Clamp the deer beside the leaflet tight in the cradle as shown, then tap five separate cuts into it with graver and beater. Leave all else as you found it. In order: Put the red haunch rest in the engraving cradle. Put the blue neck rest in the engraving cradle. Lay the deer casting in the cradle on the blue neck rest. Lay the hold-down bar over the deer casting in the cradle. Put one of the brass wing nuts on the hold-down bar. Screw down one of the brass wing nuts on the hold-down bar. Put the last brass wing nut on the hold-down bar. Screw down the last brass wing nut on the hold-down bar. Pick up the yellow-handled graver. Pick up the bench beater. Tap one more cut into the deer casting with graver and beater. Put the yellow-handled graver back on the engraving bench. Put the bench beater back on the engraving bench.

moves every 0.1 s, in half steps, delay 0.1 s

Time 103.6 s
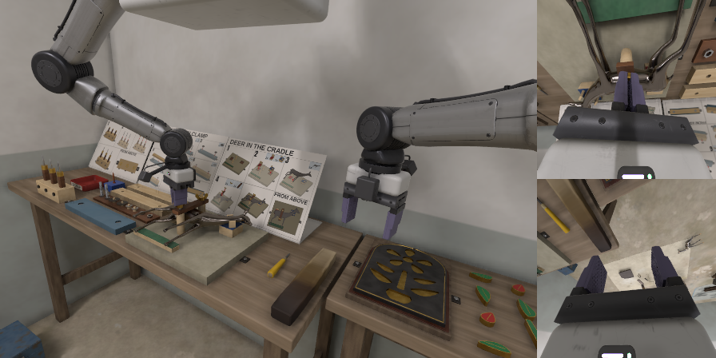C518 R551558368500600500572500431070e580488296 L439585444500600500453500588003e370495446

L504500498
hold
hold
L504500498500498498513
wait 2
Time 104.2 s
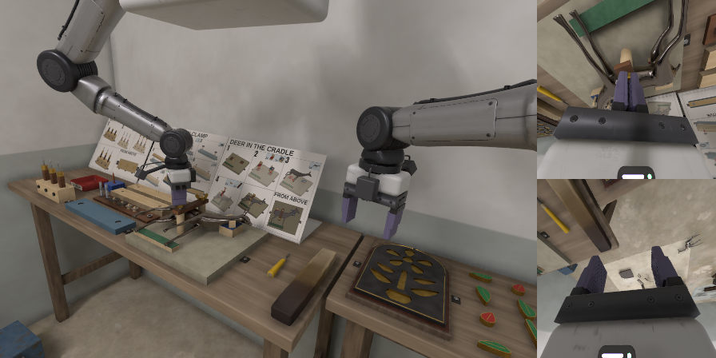C518 R551558368500600500572500431070e580488296 L439585444500600500456500590003e371495447

hold
hold
hold
L500490500
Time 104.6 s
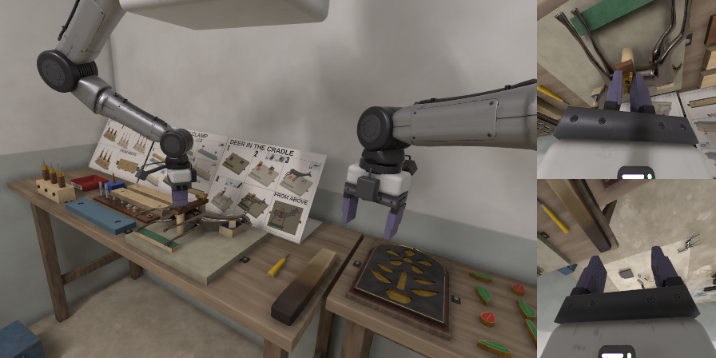C518 R551558368500600500572500431070e580488296 L440585444500600500456500590016e371495447

L500474500
L495470508
L488480521
L482492532
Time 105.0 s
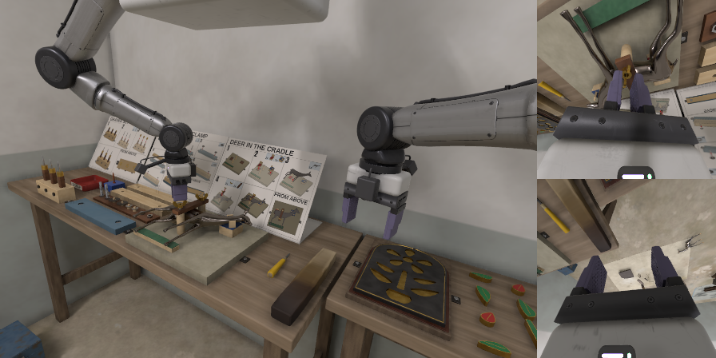C518 R551558368500600500572500431070e580488296 L439580445500600500456500590016e369492449

L482502534e495482526
L485514527
L493526513
L513526507
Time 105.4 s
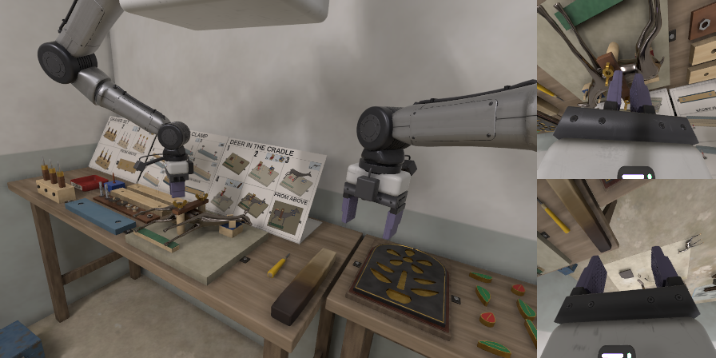C518 R551558368500600500572500431070e580488296 L436583451500600500456500590016e368490452

L543514513
L556504502
L551500473
L534502445
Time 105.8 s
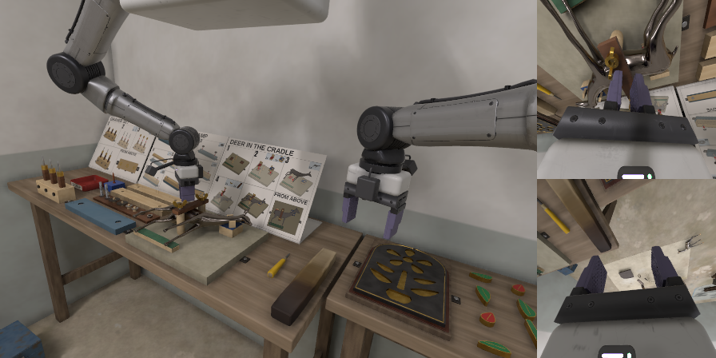C518 R551558368500600500572500431070e580488296 L445584450500600500456500590015e374497450

L525500432
L501500436
L465500450
L439502465
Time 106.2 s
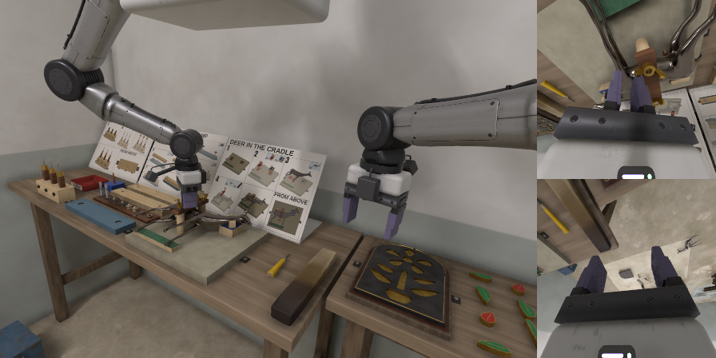C518 R551558368500600500572500431070e580488296 L446584439501600501456500590016e374499444

L428502474
L435500503
L452498537
L470500559
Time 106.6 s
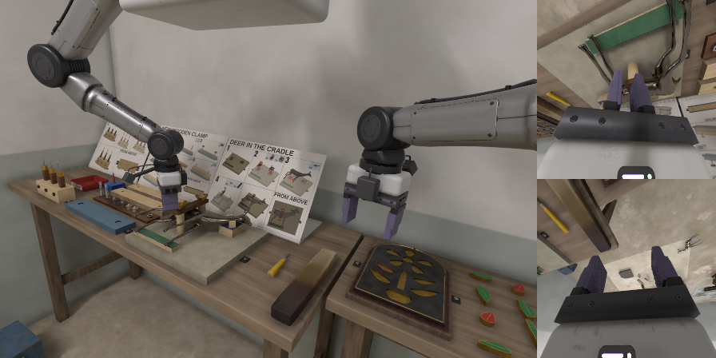C518 R551558368500600500572500431070e580488296 L432585440500600500456500590016e367491446

L487500569
L514500562
L543500545
L561500531
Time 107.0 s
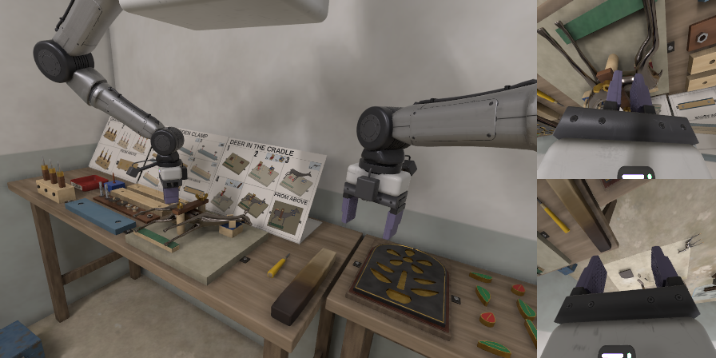C518 R550558368500600500572500431070e580488296 L436585451500600500456500590016e368491451

L571500514
L562500484
L547500455
L527500438
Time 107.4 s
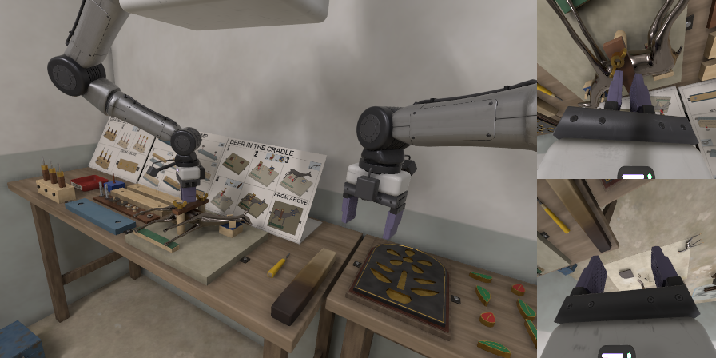C518 R551558368500600500572500431070e580488296 L447585449500600500456500590016e375499449

L501502432e499508474
L472502443
L448500456
L435500469498500502500
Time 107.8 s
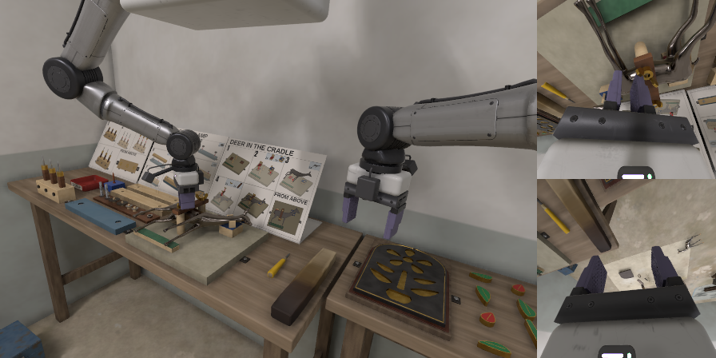C518 R551558368500600500572500431070e580488296 L443585438501600501456500590016e372498445

L432500495
L454500517
L476500514
hold
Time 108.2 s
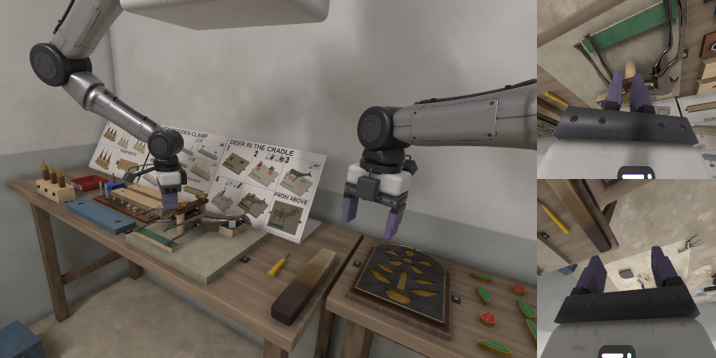C518 R551558368500600500572500431070e580488296 L433585438500600500456500590016e367491446

hold
hold
L500500500
L498500504
L487500527
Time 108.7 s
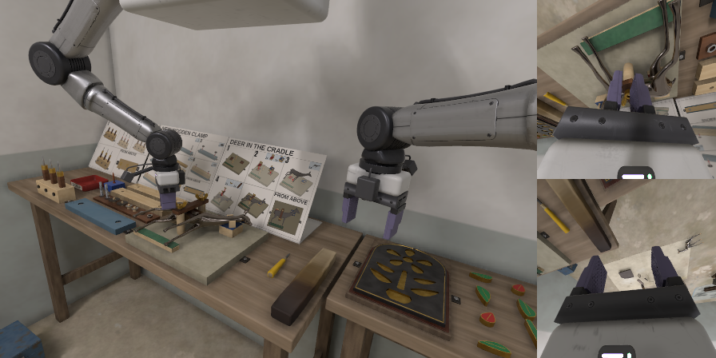C518 R551558368500600500572500431070e580488296 L433585438500600500456500590016e367491446

L478502552
L495500564
L524500557
L554500544
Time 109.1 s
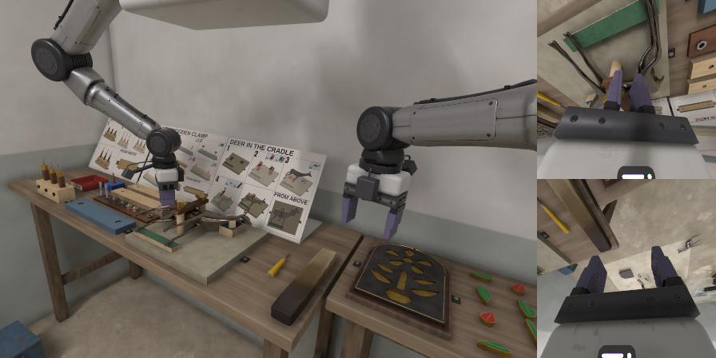C518 R550558368500600500572500431070e580488296 L432585447500600500456500590016e368490451

L565500535
L565500509
L555500472
L542500446
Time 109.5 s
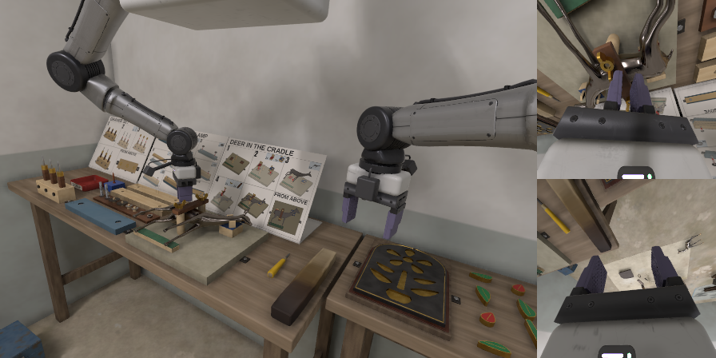C518 R551558368500600500572500431070e580488296 L443585451500600500456500590016e375497451

L535500435
L499502438
L461500450
L438500461
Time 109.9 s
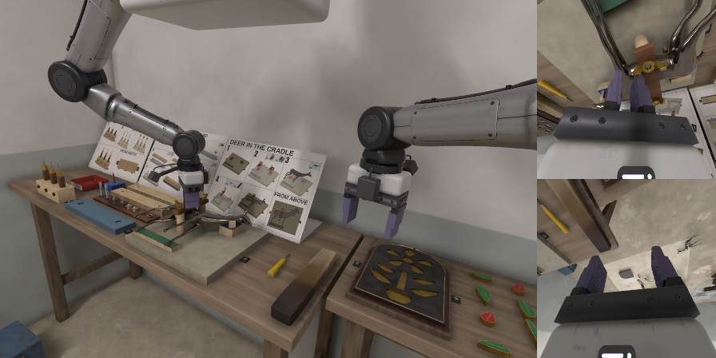C518 R551558368500600500572500431070e580488296 L447585440500600500456500590016e374499445

L431500470
L437500503
L454500539
L465500561
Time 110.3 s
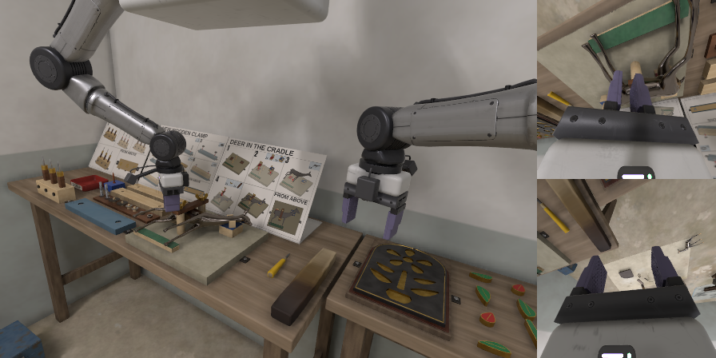C518 R551558368500600500572500431070e580488296 L435585437500600500456500590016e367491446

L479500568e498476542
L512500560
L545500545
L565500531
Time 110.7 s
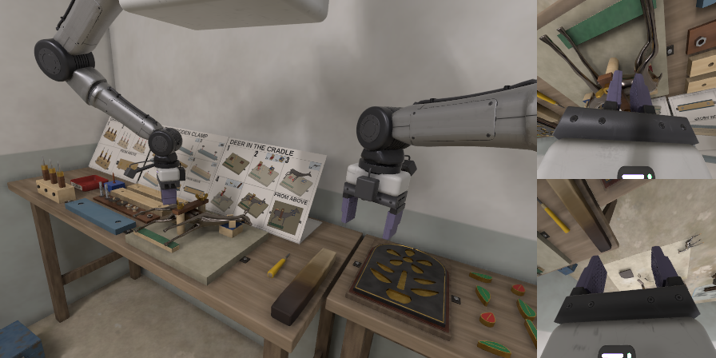C518 R551558368500600500572500431070e580488296 L433585449500600500456500590016e369490452

L570500522
L560500486
L543502452
L527502435
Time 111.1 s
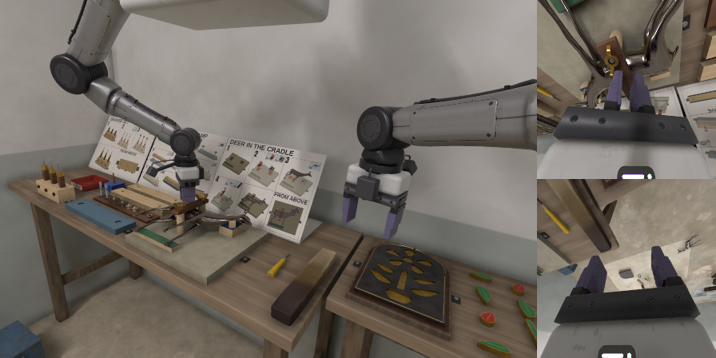C518 R551558368500600500572500431070e580488296 L445585450499600500456500590016e376498451

L509500431
L476500443
L448500458
L433502473
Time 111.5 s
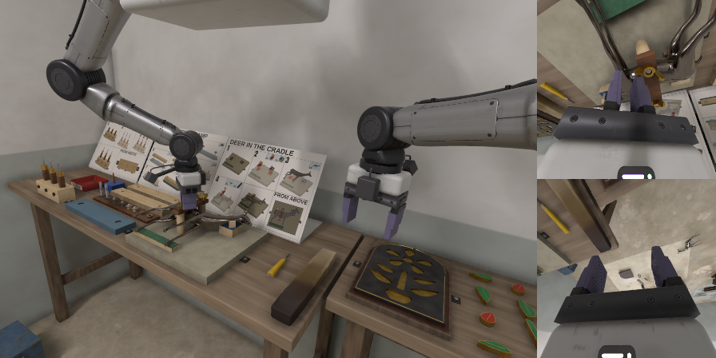C518 R551558368500600500572500431070e580488296 L444585437500600500456500590016e373498445

L431498489
L458484502
L485474504
L508476515
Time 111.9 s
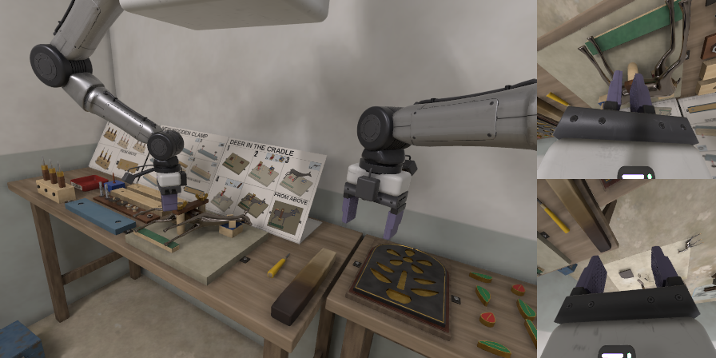C518 R551558368500600500572500431070e580488296 L434583436500600500456500590016e367491446

L521488530
L526500541
L524510537
L514520522
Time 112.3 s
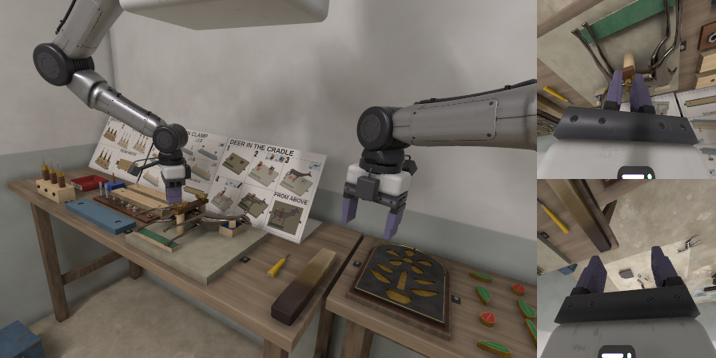C518 R551558368500600500572500431070e580488296 L438582442500600500456500590016e370493449

L505528507
L500522500
hold
hold
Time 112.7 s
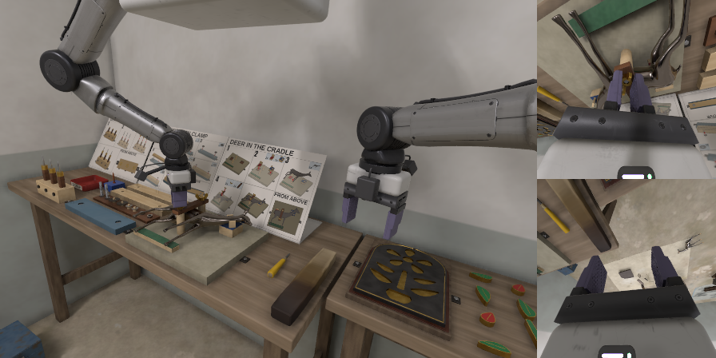C518 R551558368500600500572500431070e580488296 L439586444500600500456500590016e371495449

L500498500500500500484
hold
hold
hold
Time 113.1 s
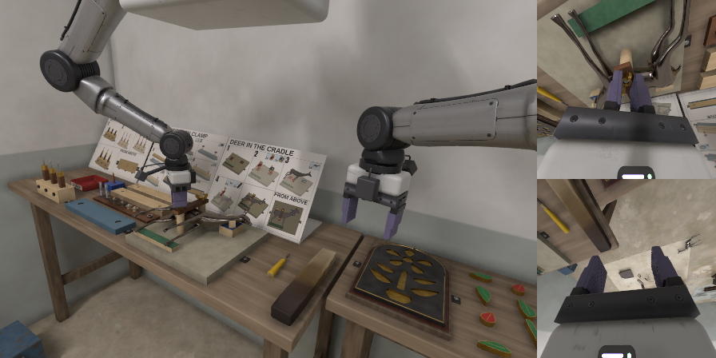C518 R551558368500600500572500431070e580488296 L439586444500600500456500590009e371495449

hold
L500500500
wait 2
L500500500500540500500
L500500500500582500500
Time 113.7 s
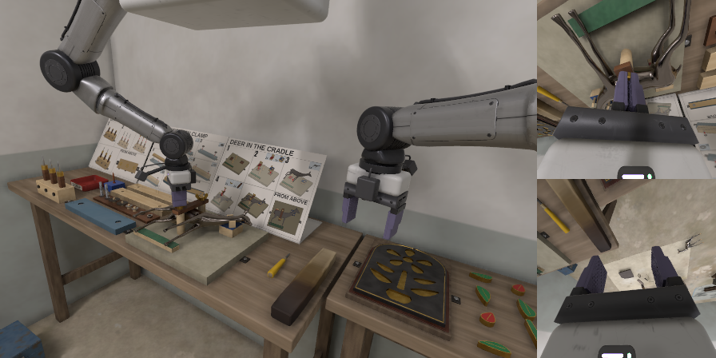C518 R551558368500600500572500431070e580488296 L439586444500600500458500591003e372495450

L500500500500600500500
L500500500500600500500
L500500498500600500500e517490544
L500500498500600500500
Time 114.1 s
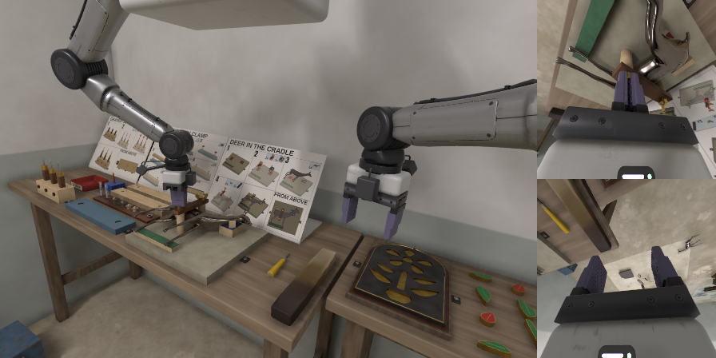C518 R551558368500600500572500431070e580488296 L439586444500600500527500596003e375492459

L500500498500600500500
L500500498500600500500
L500500498500600500500
L498500498500600500500
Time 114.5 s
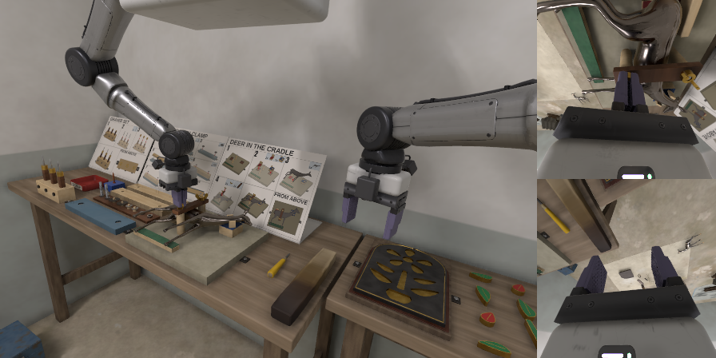C518 R551558368500600500572500431070e580488296 L440586444500600500584500554003e378491466

L498500496500602500500
L498500496500602500500
L498500496500602502500
L498500496500598502500
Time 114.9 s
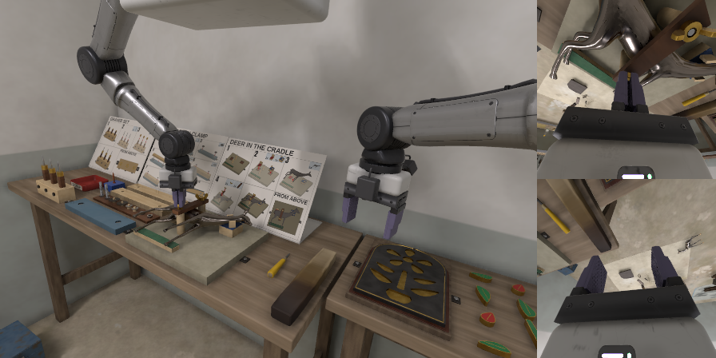C518 R551558368500600500572500431070e580488296 L440586444501600500599500486003e382489472

L496500498500566500500
hold
hold
L496500498
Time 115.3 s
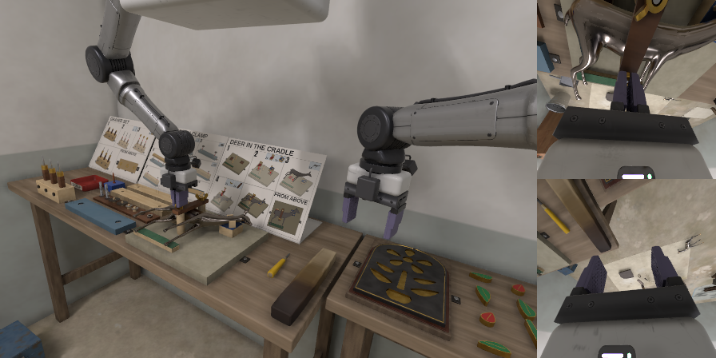C518 R551558368500600500572500431070e580488296 L440586444501600500589499454005e383488474

L496500498500508502517
hold
hold
L500500500
hold
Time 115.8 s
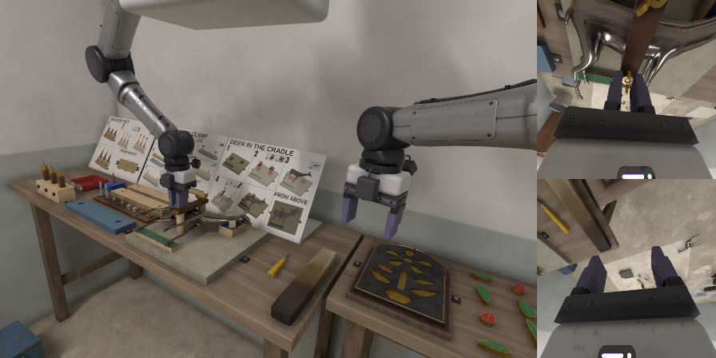C518 R551558368500600500572500431070e580488296 L439586444500600500587500451022e384488475

L502500500500502500500
L500498500
L500480500
L500462500500496500506
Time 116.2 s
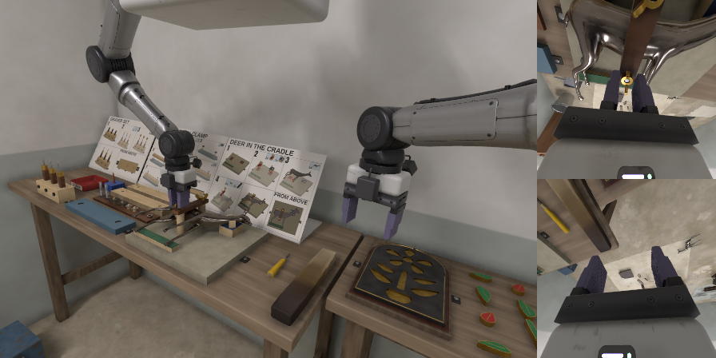C518 R551558368500600500572500431070e580488296 L440583444500600500587500450022e383488475

L506456499500480500500
L519462496500458500500
L535476490500436502500
L550488487498420502500
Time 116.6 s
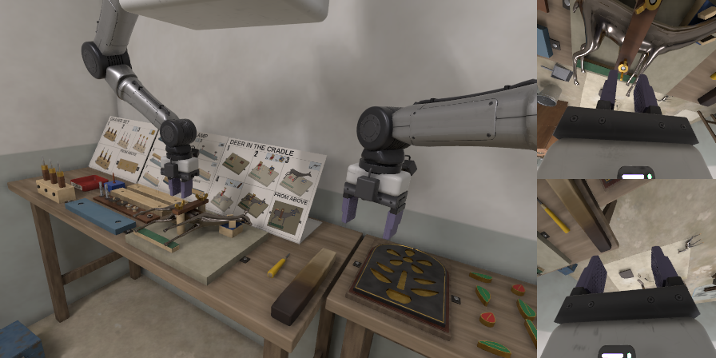C518 R551558368500600500572500431070e580488296 L443577443499600500597501476028e381487474

L558500484498414502500e526544479
L556506484500414502500
L554512484500414502500
L552514483500412502500
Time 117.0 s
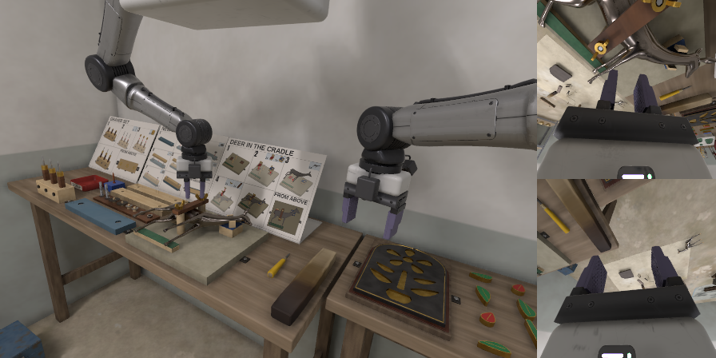C518 R551558368500600500572500431070e580488296 L455578440499600498593502537028e387497468

L552516483502414502500
L552516483502414504500
L552518481502414502500
L552518481502412502500
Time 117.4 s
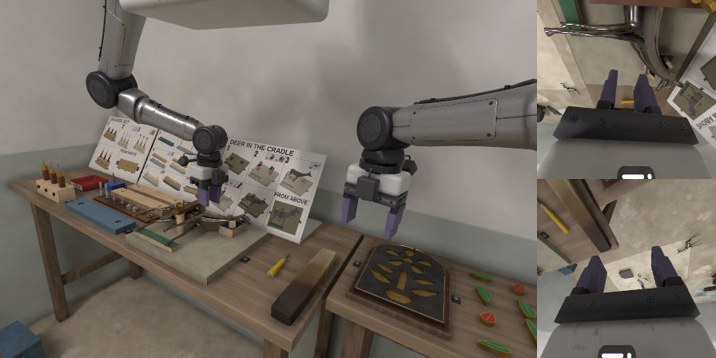C518 R551558368500600500572500431070e580488296 L466581436498600498553503585028e392507457

L552520479502414502500
L557522478502414502500
L559524476502414500500
L561524474502414500500
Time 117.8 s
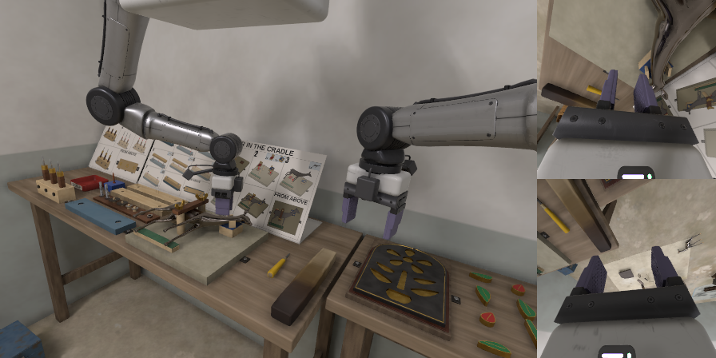C518 R551558368500600500572500431070e580488296 L477586432498600497492502600028e400517442

L566528469504414500500e557538418
L574530464504414500500e569536415
L585536457504418500500
L592540451502424498500
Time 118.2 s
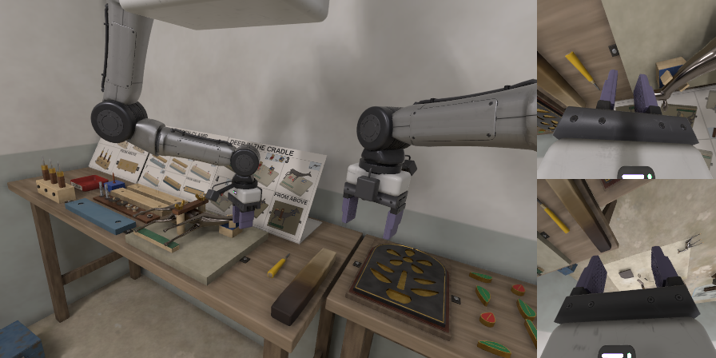C518 R551558368500600500572500431070e580488296 L493592424498600499436500577028e415525424

L592540445502438498500
L586536447502454498500
L567526459502472498500
L543516474502484498500
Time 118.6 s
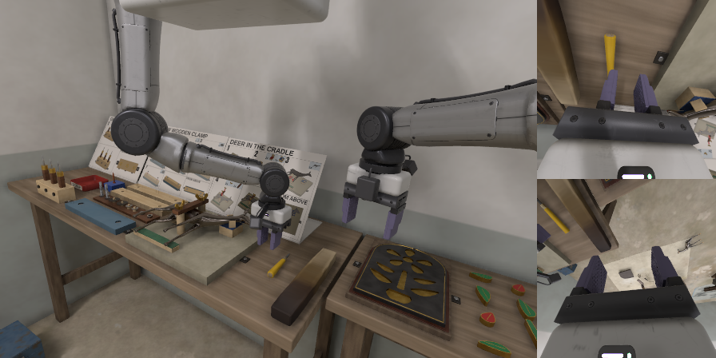C518 R551558368500600500572500431070e580488296 L510600413500600499413500549028e433527410

L519510488
L509506493
L504502496500500500500
hold
